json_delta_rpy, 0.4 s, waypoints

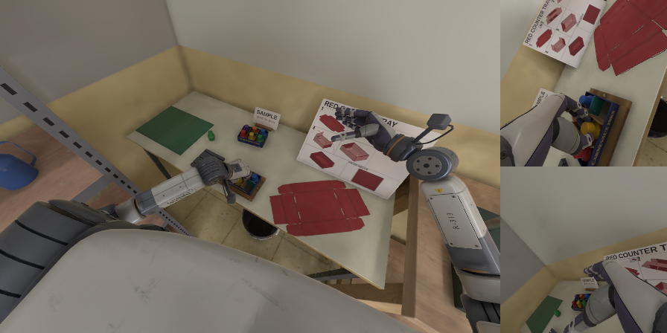R 572 -81 346, 3 96 -29, 100 -1 8, 96, tips 15 -12 123, 21 106 124, 4 106 125, -13 107 122, -28 104 102. L 452 199 58, 19 20 -96, -78 63 -2, 18, tips 15 -29 124, 24 -61 126, 6 -62 125, -10 -43 56, -22 -42 51. Base. Camera 118 25 673, 54 20 -81, 35 -94 0

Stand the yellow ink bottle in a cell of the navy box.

{"right": {"position": {"x": 0.0, "y": 0.1, "z": 0.1}}, "left": {"position": {"x": -0.2, "y": 0.0, "z": 2.7}, "grip": 0.27, "thumb": {"thumb_x": 0.0, "thumb_y": 4.0, "thumb_z": 0.0}, "index": {"index_x": 0.0, "index_y": -4.0, "index_z": 0.0}, "middle": {"middle_x": 0.0, "middle_y": -4.0, "middle_z": 0.0}, "ring": {"ring_x": -0.2, "ring_y": 0.6, "ring_z": 0.2}, "little": {"little_x": 0.4, "little_y": 0.1, "little_z": 0.3}}, "base": {"forward": 0.0, "left": 0.2, "turn_left": 0.0}}
